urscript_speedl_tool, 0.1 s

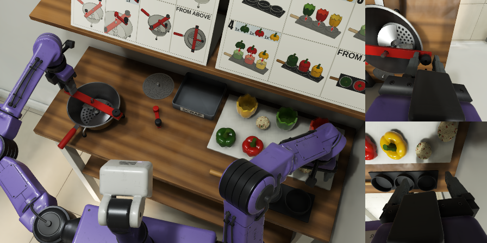R 329 1160 478, 0 100 0, 97 0 -22, 94. L -443 1149 802, 0 100 0, -83 0 55, 38. Base. Camera 1268, -4 87 50, 100 4 0

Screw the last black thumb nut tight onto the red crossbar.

speedl(in_tool([0.000, 0.000, 0.000, 0.00, 0.00, 0.00]), a=5) # right
rq_move(0) # right
speedl(in_tool([0.006, -0.003, 0.005, 0.01, 0.00, -2.04]), a=5) # left
rq_move(153) # left
set_base([0.000, 0.000, 0.00])
